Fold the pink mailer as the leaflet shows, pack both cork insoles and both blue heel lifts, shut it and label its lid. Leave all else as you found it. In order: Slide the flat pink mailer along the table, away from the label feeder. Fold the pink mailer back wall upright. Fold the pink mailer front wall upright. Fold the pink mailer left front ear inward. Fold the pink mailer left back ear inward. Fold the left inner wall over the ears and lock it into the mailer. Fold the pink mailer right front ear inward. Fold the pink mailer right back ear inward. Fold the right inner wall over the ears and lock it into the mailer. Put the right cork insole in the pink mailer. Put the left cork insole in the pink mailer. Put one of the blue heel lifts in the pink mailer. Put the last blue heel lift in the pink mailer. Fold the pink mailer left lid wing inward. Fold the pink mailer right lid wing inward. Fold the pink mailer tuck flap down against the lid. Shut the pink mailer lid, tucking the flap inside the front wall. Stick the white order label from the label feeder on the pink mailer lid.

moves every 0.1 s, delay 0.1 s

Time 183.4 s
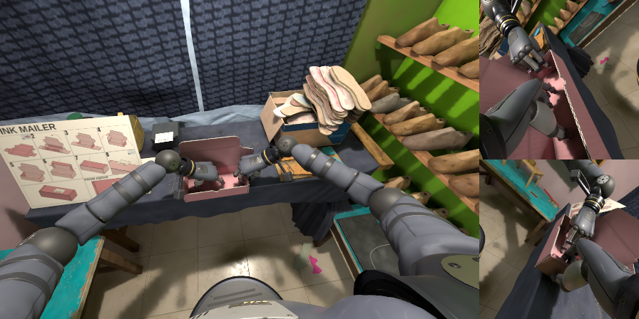C549 R505648350484598506403485483006t516530623i518548622m505553570r490543556l478542551e593600302 L471652347496599514403500476060t511503624i514401625m506456573r490459565l479460558e400602276 E490550

R499502502502501489500
R500501502501501492500
Re499494505
R501501502500500499500
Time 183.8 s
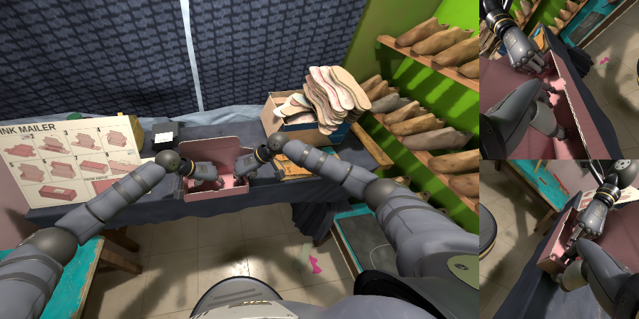C550 R505649350498600509401499484003t516531623i517549622m506550569r490543556l478542551e591598304 L471652347496599514403500476060t511503624i514401625m506456573r490459565l479460558e400602276 E490550

Rt507537481m501499499
hold
hold
R501502502500500499500
R500504502500500497500
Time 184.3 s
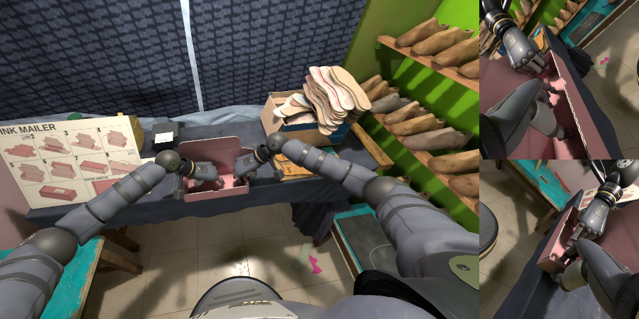C550 R505649350499600509401500484003t516531623i517549622m506550568r490543556l478542551e591597305 L471652347496599514403500476060t511503624i514401625m506456573r490459565l479460558e400602276 E490550

R500507502500500496500
R500509502501500495500
R501510502501500495500i504480488m500499499
R501512502500500496500
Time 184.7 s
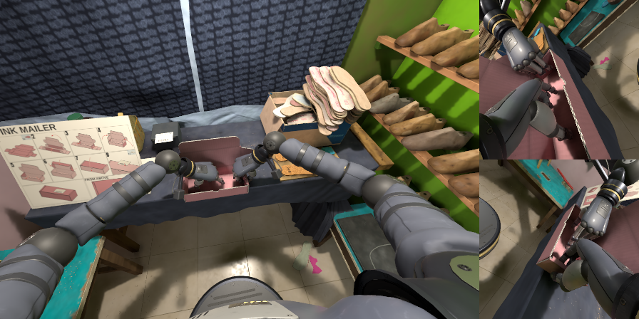C549 R505649351504599510402505484003t516531623i518549621m507549568r490543556l478542551e589597307 L471652347496599515403500476060t511503624i514401625m506456573r490459565l479460558e400602276 E490550

hold
Rt503535483i505475484m500499499
hold
hold
R501508502t503530487i504481489m500499498r500500499 L495508499
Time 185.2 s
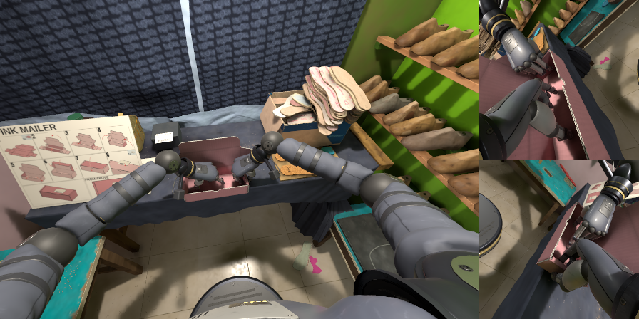C549 R505650351507599510402508484002t516531623i518548621m506548567r490543556l478542551e588597308 L471652347496599515403500476060t511503624i514401625m506456573r490459565l479460558e400602276 E490550

R501506502499500500500t503525490i503485492 L495502500499500500500
R501504502499500501500t502522492i502488494 L495500505505500500500
R501501502t502520493i502491496m500499499 L496500510512499502500
Rt501518494i501492497 L495501515518498504500
